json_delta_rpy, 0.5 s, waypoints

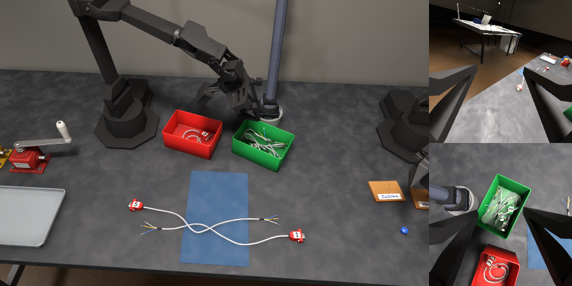R 141 -60 976, -3 52 -85, 100 5 -1, 64. L 411 284 1003, 63 -77 -13, -75 -64 15, 66. Camera 770 -136 1561, -65 -4 -76, -6 100 1

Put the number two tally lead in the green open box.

{"done": true}
